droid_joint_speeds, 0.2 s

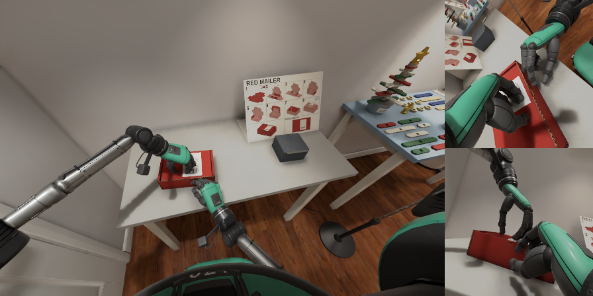R joints -11 8 -34 87 20 25 1, 405 52 44, 65 57 -50, 61 -1 79, 6, tips 15 32 124, 15 62 126, 6 43 74, -10 40 66, -22 39 59. L joints 45 38 -56 92 74 -67 -52, 461 95 83, 9 12 -99, -2 99 12, 26, tips 15 -28 124, 21 -66 125, 4 -71 126, -13 -67 122, -28 -68 109. Torso joints 332. Base. Head -8 46. Camera 97 -11 606, 66 -10 -75, -14 -99 1

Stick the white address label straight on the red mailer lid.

[0.00, 0.00, 0.00, 0.00, 0.00, 0.00, 0.00, 0.94, 0.000, 0.000, 0.000, 0.000, 0.000, 0.000, 0.000, 0.000, 0.000, 0.000, 0.000, 0.000, 0.000, 0.000, 0.000, 0.25, -0.32, 0.01, -0.61, 0.15, -0.19, -0.23, 0.74, 0.000, 0.000, 0.000, 0.000, 0.000, 0.000, 0.003, 0.015, -0.003, 0.000, 0.000, 0.000, 0.000, 0.000, 0.000, 0.000, 0.000, 0.000, 0.00, 0.00, 0.00]
